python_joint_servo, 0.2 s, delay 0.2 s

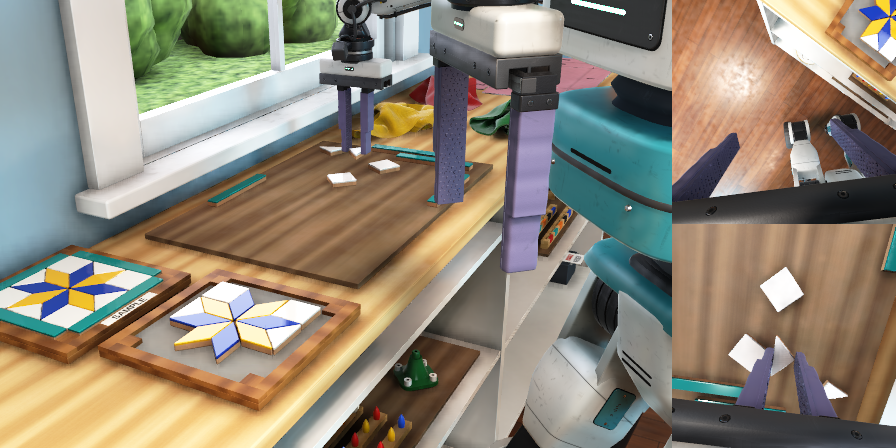R joints 92 109 -107 88 -90 75 -69, 229 -663 54, 0 0 -100, 75 -66 0, 29. L joints 102 49 -80 125 108 -101 78, 340 180 252, 0 0 -100, 0 -100 0, 128. Torso joints 336. Base. Camera 571 701 485, -20 -90 -39, -97 22 -2
right.servo_j([1.609, 1.911, -1.871, 1.540, -1.575, 1.303, -1.213])
right.gripper.move(0.029)
left.servo_j([1.784, 0.862, -1.404, 2.186, 1.878, -1.754, 1.365])
left.gripper.move(0.128)
torso.move(0.336)
base.move(0.000, 0.000, 0.000)

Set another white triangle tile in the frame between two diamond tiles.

right.servo_j([1.556, 1.832, -1.838, 1.759, -1.618, 1.298, -0.699])
right.gripper.move(0.023)
